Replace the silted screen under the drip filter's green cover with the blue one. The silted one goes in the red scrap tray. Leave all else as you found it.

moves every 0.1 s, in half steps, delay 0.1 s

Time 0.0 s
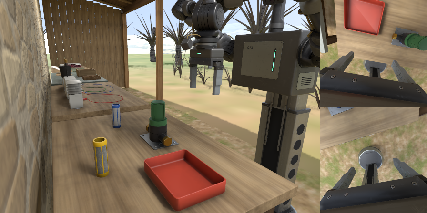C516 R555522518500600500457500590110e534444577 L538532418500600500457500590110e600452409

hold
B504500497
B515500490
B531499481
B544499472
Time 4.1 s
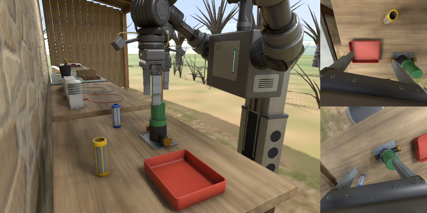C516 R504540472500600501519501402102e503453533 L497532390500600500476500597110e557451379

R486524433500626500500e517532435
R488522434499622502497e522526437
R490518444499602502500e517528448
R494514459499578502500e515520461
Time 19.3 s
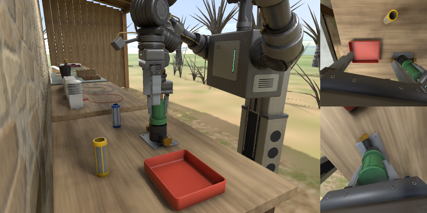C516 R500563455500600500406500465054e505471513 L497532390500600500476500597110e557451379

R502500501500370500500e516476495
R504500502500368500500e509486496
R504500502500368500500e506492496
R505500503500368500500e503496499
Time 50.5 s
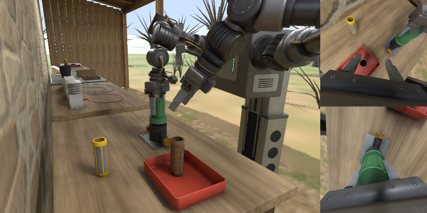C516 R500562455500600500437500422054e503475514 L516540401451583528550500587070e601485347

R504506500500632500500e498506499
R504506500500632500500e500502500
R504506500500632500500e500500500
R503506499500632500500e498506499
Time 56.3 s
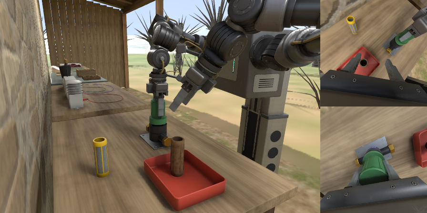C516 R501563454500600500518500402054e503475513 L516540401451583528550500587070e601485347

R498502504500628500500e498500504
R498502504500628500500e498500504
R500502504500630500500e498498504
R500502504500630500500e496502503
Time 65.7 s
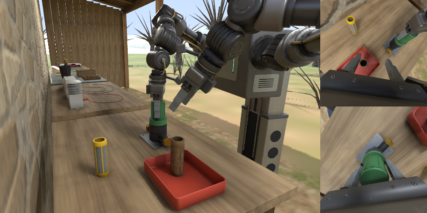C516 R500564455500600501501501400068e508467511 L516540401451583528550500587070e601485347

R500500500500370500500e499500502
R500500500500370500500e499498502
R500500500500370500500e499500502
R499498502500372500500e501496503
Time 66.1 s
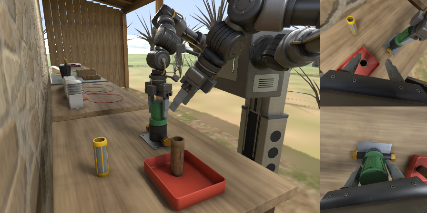C516 R501564455500600500578500437068e508467511 L516540401451583528550500587070e601485347

R500500500500372500500e501498503
R500500500500372500500e499500502
R500500500500372500500e497502501
R499500502500380500460
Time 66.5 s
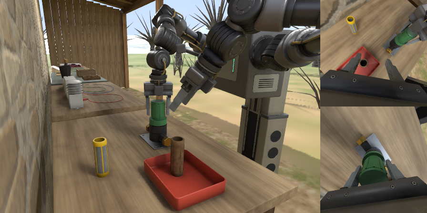C516 R500564455500600500598500519068e508466512 L516540401451583528550500587070e601485347

R500500500500418500460
R502500501500464500460
R502500501500492500460
R503500504500500500490
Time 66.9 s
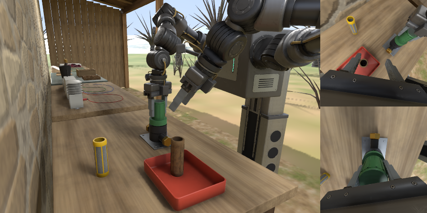C516 R500564454500600500572500570054e509465511 L516540401451583528550500587070e601485347

R503498504500500500490
R501500503500510500490
R502500501500550500500
R502500501500596500500
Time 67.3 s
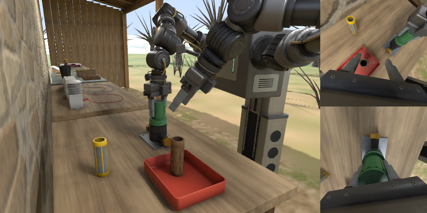C516 R500564454500600500572500569054e509465511 L516540401451583528550500587070e601485347

R502500501500624500500
R502500501500630500500
R502500501500630500500
R501500503500630500500
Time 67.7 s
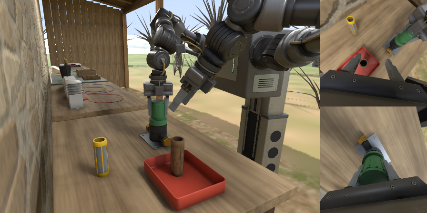C516 R500564455500600500600500504054e506470512 L516540401451583528550500587070e601485347

R501500503500628500500
R501500503500628500500e489522504
R499500502500630500500e496508503
R499500502500628500500e499500502
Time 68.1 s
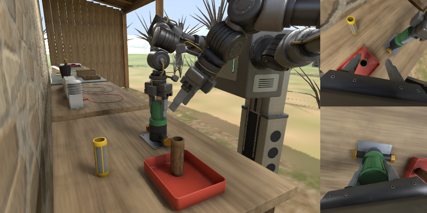C516 R501565454500600500566500425054e502477513 L516540401451583528550500587070e601485347

R499500502500630500500e501496503
R499500502500628500500e499500502
R499500502500628500500e498500504
R498500504500630500500e499498502
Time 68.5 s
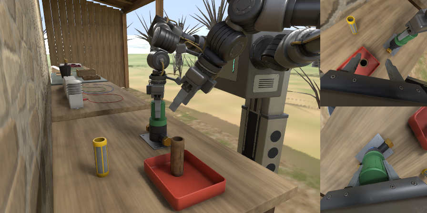C516 R501565454500600500485500401054e503477513 L516540401451583528550500587070e601485347

R500500504500628500500e498498504
R500500504500630500500e498498504
R500500504500630500500e499498502
R500500504500630500500e497504501
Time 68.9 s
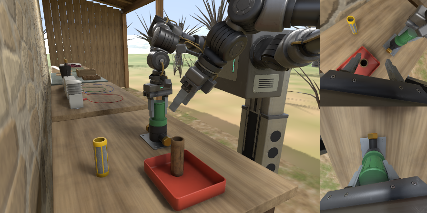C516 R501565454500600500415500448054e502477513 L516540401451583528550500587070e601485347

R500500504500630500500e499500502
R500500504500632500500e496504503
R501500507500632500500e497504501
R501500507501628498500
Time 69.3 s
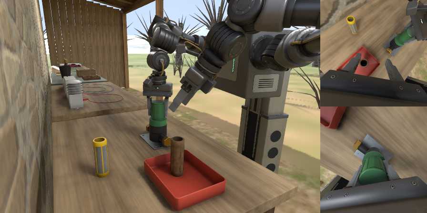C516 R500565454500600499404500530055e502477513 L516540401451583528550500587070e601485347

R501500503500590500500
R497500501500544500500
hold
hold
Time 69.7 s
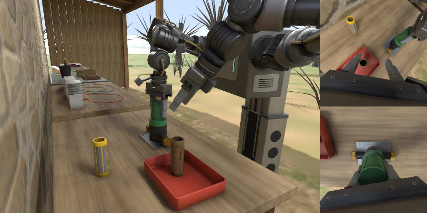C516 R501565455500600500435500576054e501479514 L516540401451583528550500587070e601485347

hold
R497500501500510500529
hold
hold
hold
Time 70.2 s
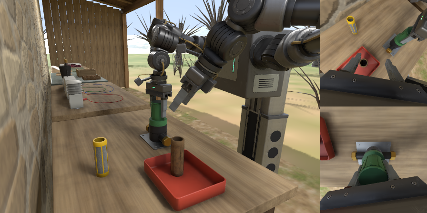C516 R501565455500600500435500576054e501479514 L516540401451583528550500587070e601485347

hold
hold
R502492501500500500503
R502476501500496500500
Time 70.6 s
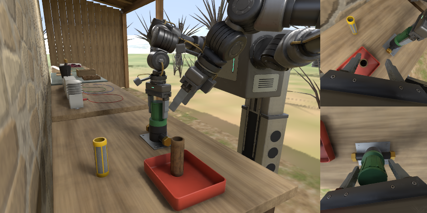C516 R500565455500600500438500579083e501479514 L516540401451583528550500587070e601485347

R500454500500492500507e514456503
R500430500500488500500e524430505
R502416505500484500507e526422511
R503410513500482500500
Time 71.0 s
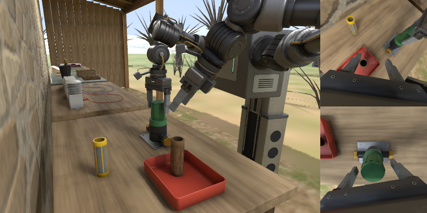C516 R500557455500600500435500576093e504472514 L516540401451583528550500587070e601485347

R505418531500482500507
R506432555501480498500e505430558
R507450566501480498503e499438564
R507466557500484500500e497456555
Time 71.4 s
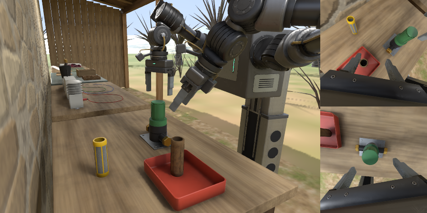C516 R501541460500600500426500567107e506458521 L516540401451583528550500587070e601485347

R505480534500490500500
R502492514
hold
hold
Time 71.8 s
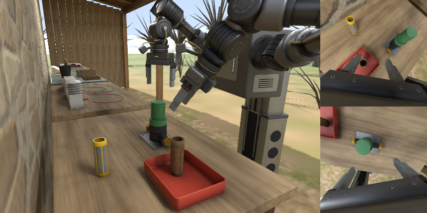C516 R502536468500600500421500561110e505452529 L516540401451583528550500587070e601485347

hold
hold
hold
hold
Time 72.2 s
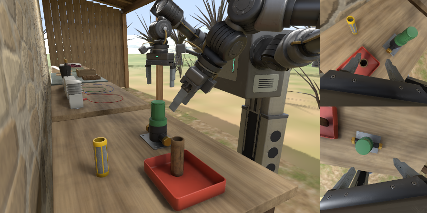C516 R502536468500600500421500561110e505452529 L516540401451583528550500587070e601485347

hold
hold
hold
hold
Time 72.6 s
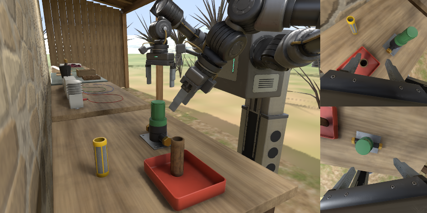C516 R502536468500600500421500561110e505452529 L516540401451583528550500587070e601485347

hold
hold
hold
hold
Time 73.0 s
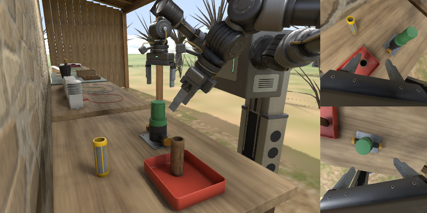C516 R502536468500600500421500561110e505452529 L516540401451583528550500587070e601485347

done
